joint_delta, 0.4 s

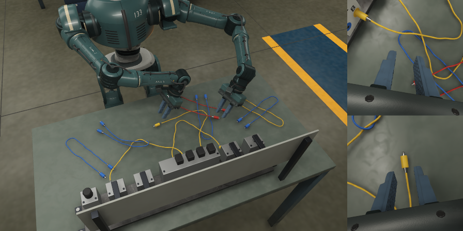R joints 78 -18 -105 68 76 -105 166, 380 70 72, 10 -49 -86, -98 -21 1, 28. L joints 67 63 -73 86 104 -68 -56, 514 304 135, 15 -47 -87, -95 -30 -1, 28. Torso joints 482. Base. Camera 1151 -148 1056, -59 21 -78, 34 94 0

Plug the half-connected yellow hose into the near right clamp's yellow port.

R497500499500495505499500 L503495523372560284100500 B500500500
